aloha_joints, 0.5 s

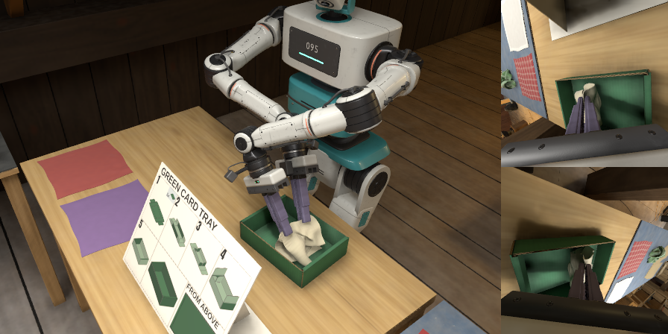R joints 78 -6 -102 91 -128 50 -67, 385 251 86, 25 56 -79, -4 82 57, 5. L joints 97 22 -122 92 -95 93 73, 455 253 84, -3 56 -82, 4 -82 -57, 4. Torso joints 392. Base. Camera 1053 871 920, -50 -64 -59, -79 62 0
[1.696, 0.383, -2.130, 1.614, -1.653, 1.631, 1.266, 0.03, 1.363, -0.109, -1.781, 1.580, -2.237, 0.865, -1.168, 0.04, 0.392, 0.000, 0.000, 0.000]

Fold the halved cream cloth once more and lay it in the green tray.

[1.625, 0.386, -2.085, 1.591, -1.668, 1.509, 1.271, 0.04, 1.378, -0.116, -1.843, 1.562, -2.168, 0.943, -1.223, 0.03, 0.392, 0.000, 0.000, 0.000]
